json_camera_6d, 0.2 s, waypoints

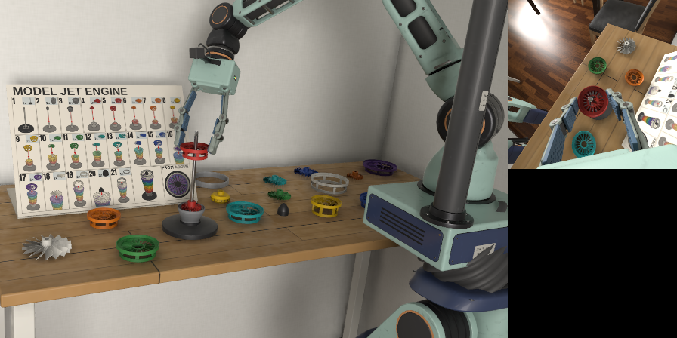R -121 -60 1293, -24 95 -20, -95 -18 26, 64. Base. Camera 1300, 10 -95 -30
{"arm": {"position": [-0.121, -0.060, 1.293], "rotation": [-0.208, -0.250, -0.946, -0.949, -0.183, 0.257], "gripper": 0.064}, "base": [0.000, 0.000, 0.000]}

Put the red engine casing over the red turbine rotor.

{"arm": {"position": [-0.126, -0.019, 1.305], "rotation": [-0.210, -0.246, -0.946, -0.948, -0.186, 0.259], "gripper": 0.054}, "base": [0.000, 0.000, 0.000]}
